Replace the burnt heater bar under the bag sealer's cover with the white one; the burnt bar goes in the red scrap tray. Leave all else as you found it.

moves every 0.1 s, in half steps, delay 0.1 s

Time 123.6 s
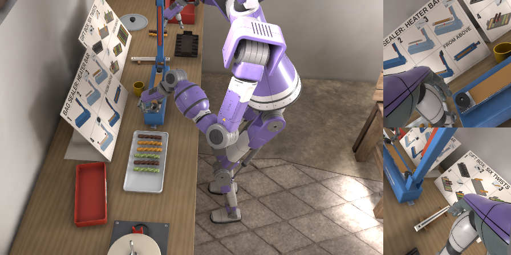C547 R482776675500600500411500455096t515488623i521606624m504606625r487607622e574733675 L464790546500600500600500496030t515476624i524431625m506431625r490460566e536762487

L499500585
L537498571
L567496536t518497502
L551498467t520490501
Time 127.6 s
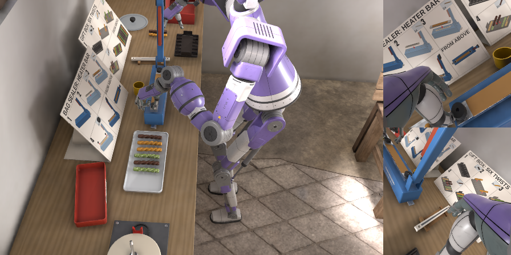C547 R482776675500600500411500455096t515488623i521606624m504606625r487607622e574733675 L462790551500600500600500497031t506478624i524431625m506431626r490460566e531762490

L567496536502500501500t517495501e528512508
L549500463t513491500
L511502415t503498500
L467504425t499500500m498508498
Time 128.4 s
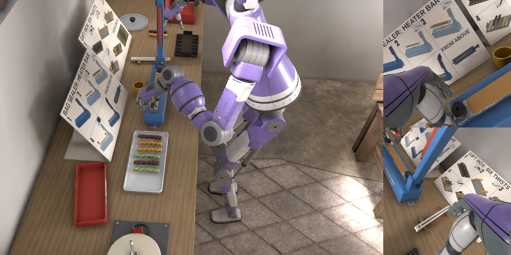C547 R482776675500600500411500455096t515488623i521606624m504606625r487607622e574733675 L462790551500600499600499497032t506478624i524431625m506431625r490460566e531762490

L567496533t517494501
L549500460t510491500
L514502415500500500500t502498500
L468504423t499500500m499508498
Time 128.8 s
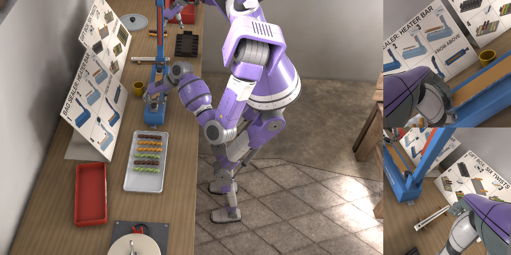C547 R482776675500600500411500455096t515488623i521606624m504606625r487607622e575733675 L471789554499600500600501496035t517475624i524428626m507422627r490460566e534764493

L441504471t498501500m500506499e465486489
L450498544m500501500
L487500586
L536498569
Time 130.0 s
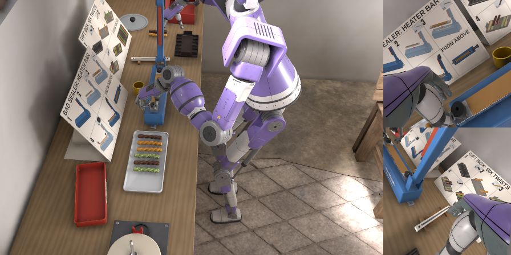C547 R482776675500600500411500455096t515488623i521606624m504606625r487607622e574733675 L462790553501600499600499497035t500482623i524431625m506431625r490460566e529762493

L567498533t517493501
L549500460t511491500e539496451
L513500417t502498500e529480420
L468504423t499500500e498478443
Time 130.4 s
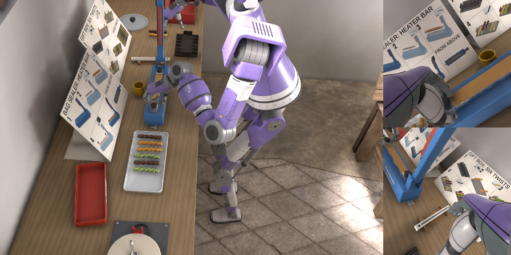C547 R482776676500600500411500455096t515488623i521606624m504606625r487607622e575733675 L471789553499600500600501496035t517475624i525428626m507423627r490460566e534764492

L443504475t498501500m499505498e470488495
L451498542m500501500e454504548
L483498585e465514575
L519500571e490516555
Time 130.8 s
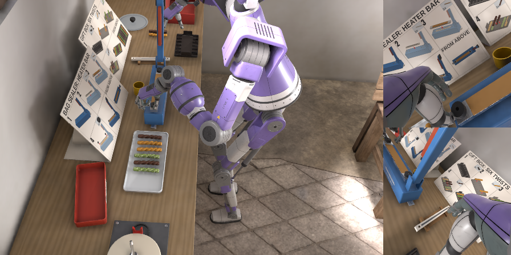C547 R482776675500600500411500455096t515488623i521606624m504606625r487607622e574733675 L462790551500600499600500497032t506478624i524431625m506431625r490460566e530761489

L533496538t517493501
L523500488t509490500
L510500464t502497500
L502500467t499500500
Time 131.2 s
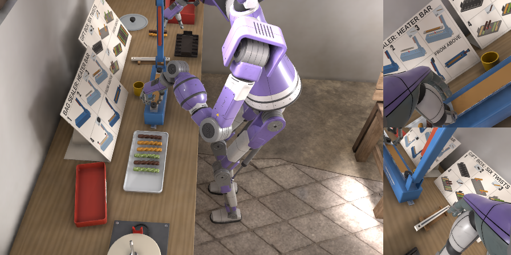C547 R482776675500600500411500455096t515488623i521606624m504606625r487607622e575733675 L467789556500600500600500496029t517475624i524431625m506431626r490460566e530763495

Lt498501500
hold
Lt499500500
hold
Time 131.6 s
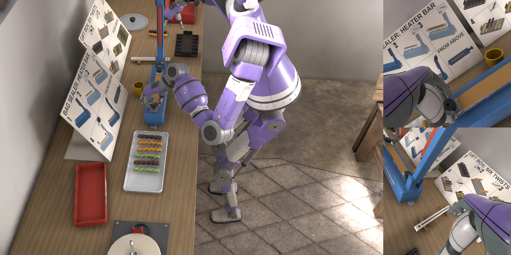C547 R482776675500600500411500455096t515488623i521606624m504606625r487607622e574733675 L467789553500600500600500496029t516476625i524431625m506431626r490460566e531763491

hold
hold
hold
Lt500498500i500501500m500502500
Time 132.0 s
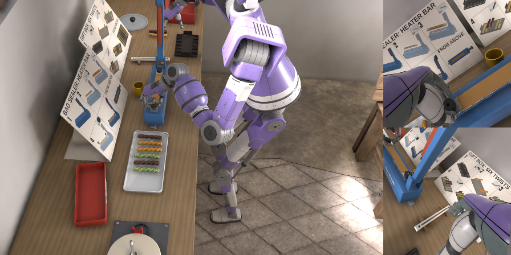C547 R482776675500600500411500455096t515488623i521606624m504606625r487607622e574733675 L467789553500600500600500497029t515476625i524431625m506431626r490460566e531763491

Lt500495500i500505500m500506500
Lt500494500
Lt500500499i500505500m500506500
Lt500501500i500505500m500506500
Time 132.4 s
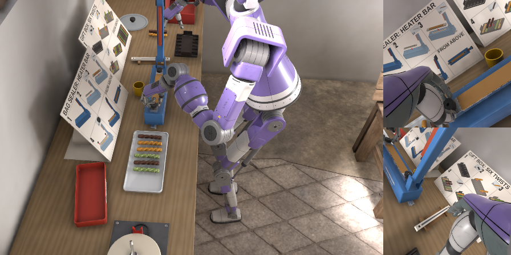C547 R482776675500600500411500455096t515488623i521606624m504606625r487607622e574733675 L467789553500600500600500496023t515474625i524435625m506436626r490460566e531763491

Li500505500m500501499
Lt500499500i500505500
Lt500496499i500501500m500503499
Lt500489498i499503499m500506499r500500499
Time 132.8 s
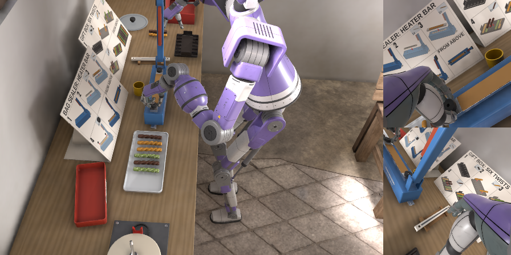C547 R482776675500600500411500455096t515488623i521606624m504606625r487607622e574733675 L467789553500600500600500497022t515476625i524440626m506438625r490460566e531763491

Lt501485497i499506498m499508498r500500497
hold
L500500500500492500500t501486497i499507498m500508497r500500497
L500498500500482500500r500500497
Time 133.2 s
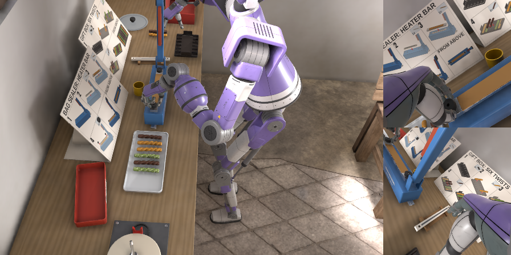C547 R482776675500600500411500455096t515488623i521606624m504606625r487607622e574733675 L467789553500600500600500497019t515474625i524440626m506439626r490460563e531763491

L500496500500478500500t501485496
L500494500500478500500r500500497
L500496500500484500500i498507497m499509496
Li498508497r500499497
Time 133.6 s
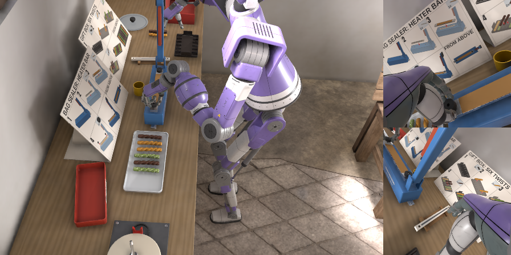C547 R482776675500600500411500455096t515488623i521606624m504606625r487607622e574733675 L467788553500600500599500512019t516474625i524440626m507439626r490460559e532764496

Lt501484496
hold
Lr500499499
L500488500
L500476500
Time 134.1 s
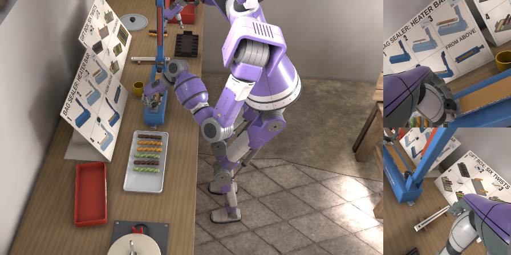C547 R482776675500600500411500455096t515488623i521606624m504606625r487607622e574733675 L467788553500600500599500514019t516474625i523440625m506440626r490458557e532765497

L500474500500512500500r500499499
L496482499500526500500
L484492494500534500500e482480459
L469496487500536500500
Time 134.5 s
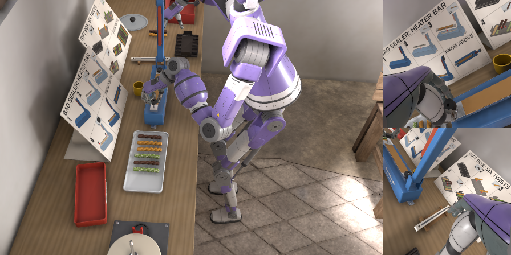C547 R482776675500600500411500455096t515488623i521606624m504606625r487607622e574733675 L467784553500600500600500505019t516474625i523440625m506440626r490457556e530764495

L453498481500538500500t500482495m499510496
L438502477500538500500t500481495i499509497
L428514473500538500500
L425532471501536498500
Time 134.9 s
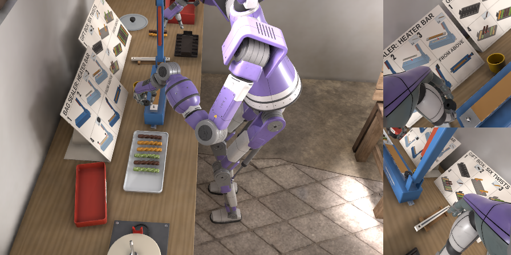C547 R482776675500600500411500455096t515488623i521606624m504606625r487607622e574733675 L458784550500600499598500478018t515474625i524440625m506440626r490457556e524758486

L440556475501530498500
L463576485502522501500
L485582493502512501500
L494578498502506501500
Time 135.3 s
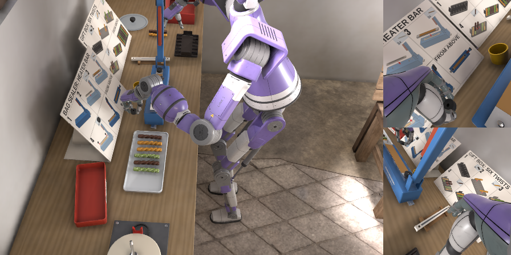C547 R482776675500600500411500455096t515488623i521606624m504606625r487607622e574733675 L445794545500600499591499458018t515474625i524440625m505440626r490457556e520754482

L497562500
L498552499500502500500
L500540500
L500530500
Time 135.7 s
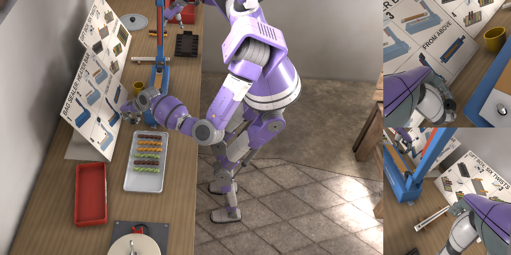C547 R482776675500600500411500455096t515488623i521606624m504606625r487607622e574733675 L444807544500600500589500455018t515474625i524440625m505440626r490457556e522756484

L502518501
hold
hold
Lt501484496i498507498m500509496
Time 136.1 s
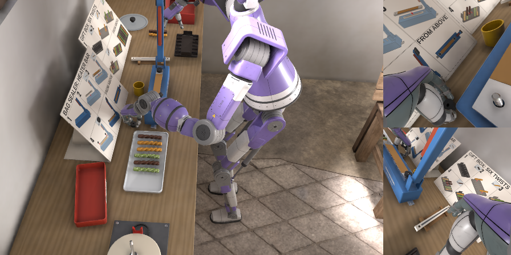C547 R482776675500600500411500455096t515488623i521606624m504606625r487607622e574733675 L445811545500600500589500455019t515474625i524440625m505440625r490457556e523757485

Lt500493498i499503499m500504498
Lt500501500i500499500m500499500
Lt500501500
Lt500501500i500498500m500498500
Lt500502500i500498500m500498500
L498500499t500504500i500495500m500495500
Li500493500m500493500r500502505
Lr500503506
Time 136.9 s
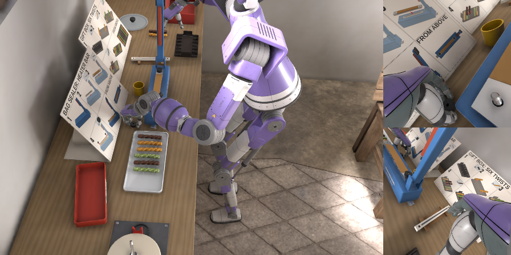C547 R482776675500600500411500455096t515488623i521606624m504606625r487607622e574733675 L445812545500600500589500455026t515477625i524437625m505436626r490457556e523757485

Lt500499500m501497500r500502508
Lt500497500
Lr500500504
L500498500t500498500
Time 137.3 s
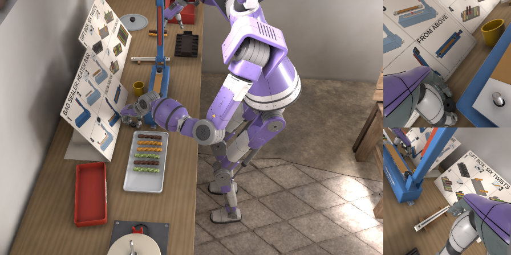C547 R482776675500600500411500455096t515488623i521606624m504606625r487607622e574733675 L445812544500600500589500455032t515478625i524431625m506431626r490460564e523757485

L500480500
L500456500
L502430501500498500500
L506414502500496500500e484482481
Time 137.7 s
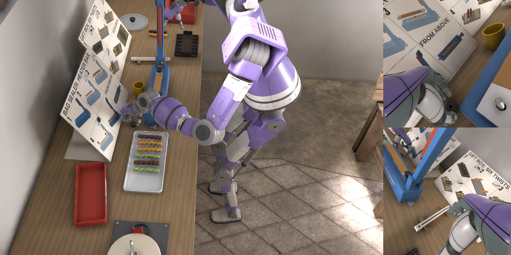C547 R482776675500600500411500455096t515488623i521606624m504606625r487607622e574733675 L444807544500600500589500455030t515476625i524431625m506431626r490460566e523756484

L510406506500494500500
L515404513501492498500
L523424541504488498500
L531452571504484498500
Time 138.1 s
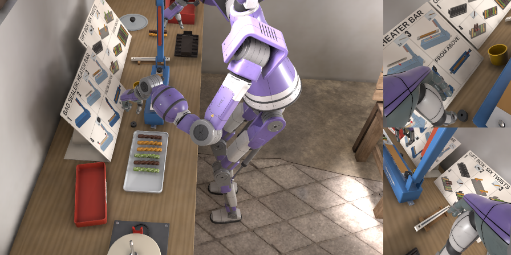C547 R482776675500600500411500455096t515488623i521606624m504606625r487607622e574733675 L446788546500600500591500458030t515476625i524431625m506431626r490460566e520753481

L536480591505484497500
L536492596507484498500
L538498598507482498500
L538500600508480499500
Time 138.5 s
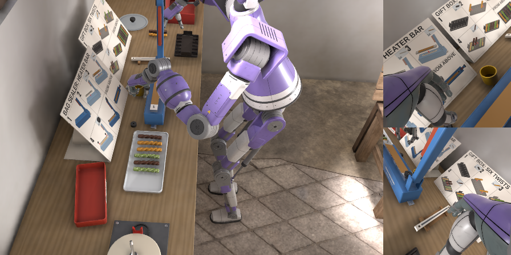C547 R482776675500600500411500455096t515488623i521606624m504606625r487607622e574733675 L453782562501600505595501469030t515476625i524431625m506431626r490460566e518758494

L537500599508482499500e504518585
L537500599508482499500e505512583
L535500595507482498500
L533500591507484498500
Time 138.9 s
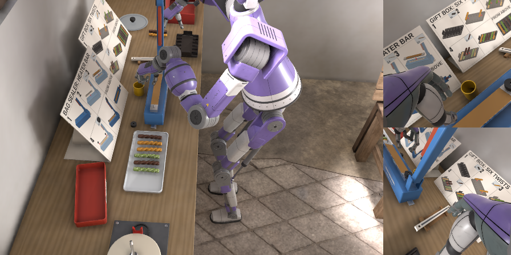C547 R482776675500600500411500455096t515488623i521606624m504606625r487607622e574733675 L461782583501599511598501482030t515476625i524431625m506431626r490460566e519762512

L531502581507486498500e499496562
L527504573506488500500e482486543
L519518552506492500500e478484520
L511534533504494498500e482490506
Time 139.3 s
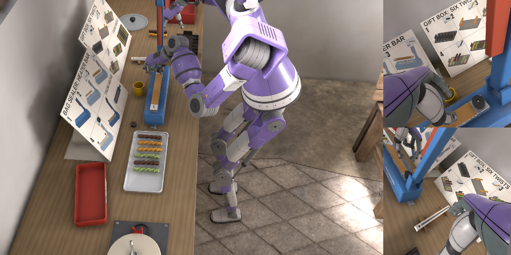C547 R482776675500600500411500455096t515488623i521606624m504606625r487607622e574733675 L468782601500599515600501493030t515476625i524431625m506431626r490460566e519761526

L507540516e484492494
L503534505e482492487
L500522500e488494487
Le494498492
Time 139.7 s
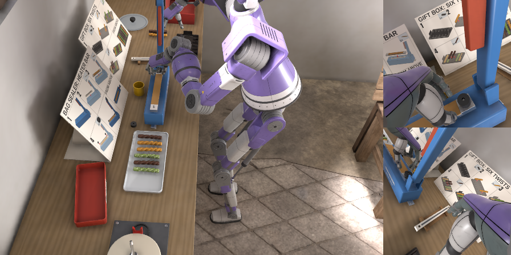C547 R482776675500600500411500455096t515488623i521606624m504606625r487607622e574733675 L469789606501599517600500496030t515476625i524431625m506431626r490460566e515759525

hold
L500500500500498500500
hold
hold
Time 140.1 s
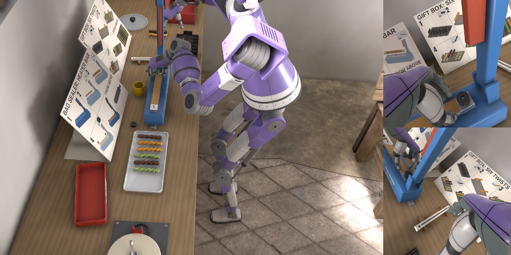C547 R482776675500600500411500455096t515488623i521606624m504606625r487607622e574733675 L469790605501599517600500496030t515476625i524431625m506431626r490460566e514759525

L484500507e482486500
L469500518e461472509
L473498556e449456541
L497500587e453448568
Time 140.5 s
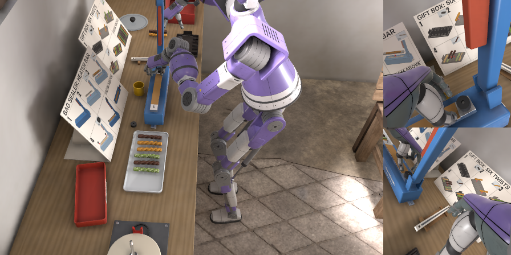C547 R482776675500600500411500455096t515488623i521606624m504606625r487607622e574733675 L465790608500599517600500497031t515477625i524431625m506431626r490460566e508753528

L537500571t503499500e467460548
L569500533t519497502e479480509
L550500469t523491501e479494453
L513500417t505497500e482498414
